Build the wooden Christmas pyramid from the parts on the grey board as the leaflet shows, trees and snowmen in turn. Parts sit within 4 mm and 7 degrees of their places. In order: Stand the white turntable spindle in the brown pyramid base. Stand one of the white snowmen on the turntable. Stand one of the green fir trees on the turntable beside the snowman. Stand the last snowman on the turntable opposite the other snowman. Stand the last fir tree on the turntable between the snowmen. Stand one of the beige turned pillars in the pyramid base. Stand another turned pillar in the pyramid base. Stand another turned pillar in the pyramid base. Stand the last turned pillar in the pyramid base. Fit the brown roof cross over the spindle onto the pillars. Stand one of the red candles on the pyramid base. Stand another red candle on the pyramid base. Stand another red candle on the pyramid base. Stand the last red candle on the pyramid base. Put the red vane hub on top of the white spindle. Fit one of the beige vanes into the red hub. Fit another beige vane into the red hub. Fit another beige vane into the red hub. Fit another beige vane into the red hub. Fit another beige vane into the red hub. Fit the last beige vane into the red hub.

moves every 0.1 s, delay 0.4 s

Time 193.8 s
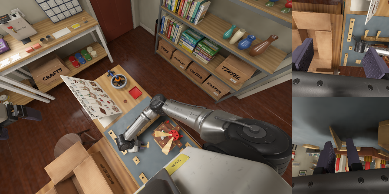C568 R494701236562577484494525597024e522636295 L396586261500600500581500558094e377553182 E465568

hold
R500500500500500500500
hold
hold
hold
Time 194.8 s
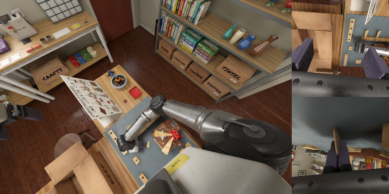C568 R495701236562577484493525597001e522636295 L396586261500600500581500558094e377553182 E465568

R500479506488505505500
R500478514481507507500
R501474524477509509500
R504470534475511511500
R507467540474511511500
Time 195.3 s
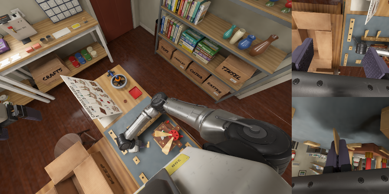C568 R494696237559578479495529595001e523635298 L396586261500600500581500558094e377553182 E465568

R511466541474511511500
R513465540475511511500
R517464538475512511500
R520463536475512511500e558485511
R524461531475512511500
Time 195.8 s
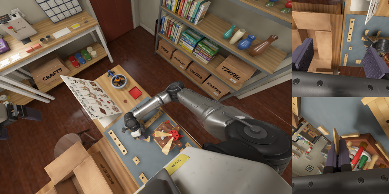C568 R496681252540569440501565576001e546631314 L396586261500600500581500558094e377553182 E465568

R528459527475512512500
R532459521475513512500
R536459515475513513500
R538461507474513514500
R539464500474514514500
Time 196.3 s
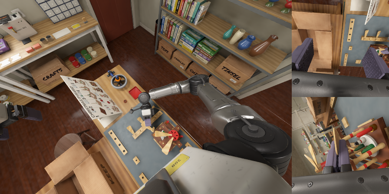C568 R506662270512541410497591541001e576624322 L396587261500600500581500558094e377553182 E465568

R536472493475513514500
R532481488477512513500
R525491485481510512500e527496483
R519498485485508509500
R512501489490505506500
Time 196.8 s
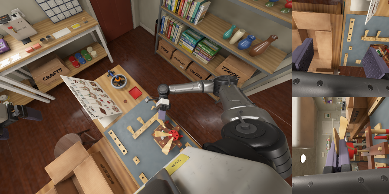C568 R524642275484499401479598502001e606617316 L396587261500600500581500558094e377553182 E465568

R505501494495502503500
hold
hold
hold
hold
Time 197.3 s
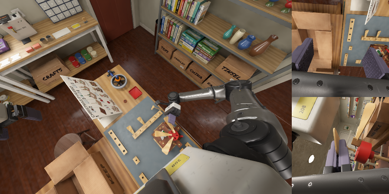C568 R535639269473469409462591481001e619615308 L396587261500600500581500558094e377553182 E465568

R500501500
hold
hold
hold
R499503500500501500500
R498505501500502500500
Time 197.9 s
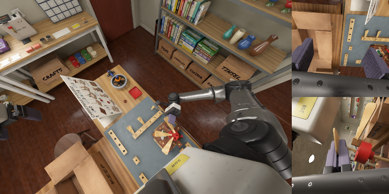C568 R534639269473469409462590480001e619615308 L396587261500600500581500558094e377553182 E465568

R498506501
R499505501
R500505500
R501504500
hold
hold
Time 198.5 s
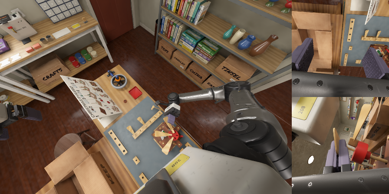C568 R534641269472469409462590481001e619616307 L396587261500600500581500558094e377553182 E465568

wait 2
R501502499499500502500
R503505499498500504500
R503508499
R502509499499499502500
R498507499500494501500
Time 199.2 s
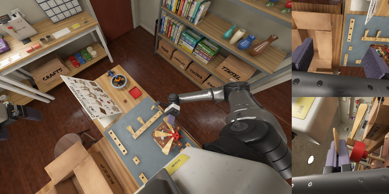C568 R534642269472469409462590481001e619617307 L396587261500600500581500558094e377553182 E465568

R495503497500488501500
R490500496500481500500
R489500493500476500500
R487500492500473500500
R488500491500472500500e454518510
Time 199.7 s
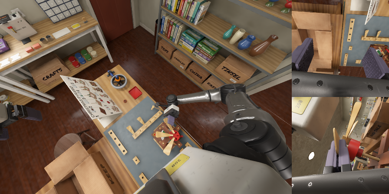C568 R534646268478466409459588477001e616620306 L396587261500600500581500558094e377553182 E465568

R489500489500472500500e452516509
R490500488501471501500
R492500487500471500500
R493500486500472500500
R495500486500472500500e452505504
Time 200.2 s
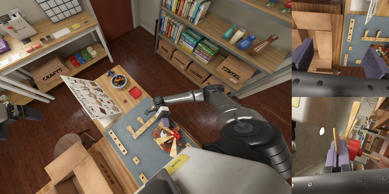C568 R529646265519465408473588461001e598630310 L396587261500600500581500558094e377553182 E465568

R495500485500472501500e443492514
R496500486500472501500e436481520
R499500486500474500500e435476517
R501500489501479500500e446479511
R501501493501486500500e461484505
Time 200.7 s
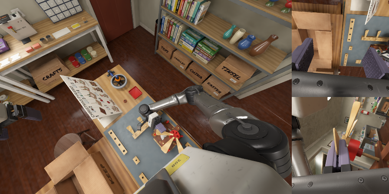C568 R525646258562465429496588453001e574636311 L396586261500600500581500558094e377553182 E465568

R500501498500495500500e480488505
R500500501500502500500e494490506
R500500502500504501500
R500500501
hold
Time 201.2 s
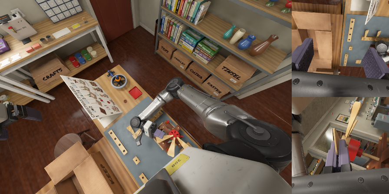C568 R525646252583465456513588455001e545627318 L396586261500600500581500558094e377553182 E465568

hold
R500500500500500500515
hold
hold
hold
hold
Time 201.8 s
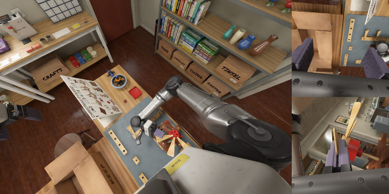C568 R525646253582466453511588454001e544624319 L396587261500600500581500558094e377553182 E465568

hold
R499501501
R491504505
R483507510e481492500
R477510514500499503500e464480502
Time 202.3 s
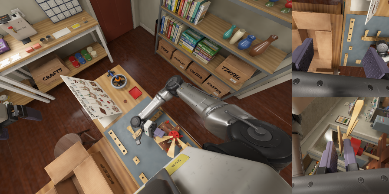C568 R525646253582466453511588454016e544624319 L396587261500600500581500558094e377553182 E465568

R477511516500497506500e454471502
R483511514500494512500e461474500
R492510511500492518500e475481500
R498511512500490522500e486486502
R499514516501488523500e490486503
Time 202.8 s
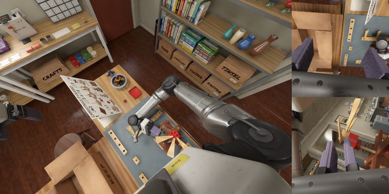C568 R519648256582467454510588454016e537621319 L396586261500600500581500558094e377553182 E465568

R500518521501486525500e486479505
R501522525501484527500e489477507
R503526530502482528500e497481508
R505528533501480528500e504485509
R506531536501479527500e509487511
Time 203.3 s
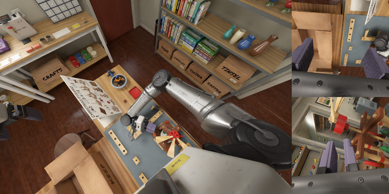C568 R514654263594494467490588454016e524611320 L396587261500600500581500558094e377553182 E465568

R506533537501478526500e511489511
R506535537500477525500e516494511
R506535537499476525500e522497512
R506536535499476524500
R506535533498476523500e530502511
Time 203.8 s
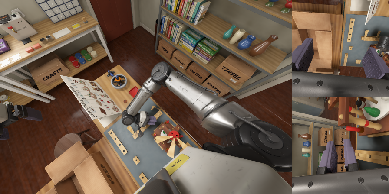C568 R516668279592540498465577447016e523602324 L396587261500600500581500558094e377553182 E465568

R504531528497477521500e538508510
R504525522497479518500e544513508
R503518516497483515500e541512505
R502512511498487511500e534509503
R501506506499493507500e520506501
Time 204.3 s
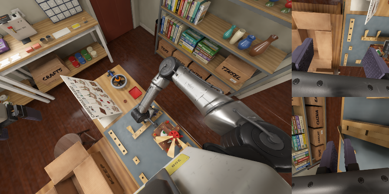C568 R519684295565571527461561431016e534600330 L396586261500600500581500558094e377553182 E465568

hold
R499500500
hold
hold
hold
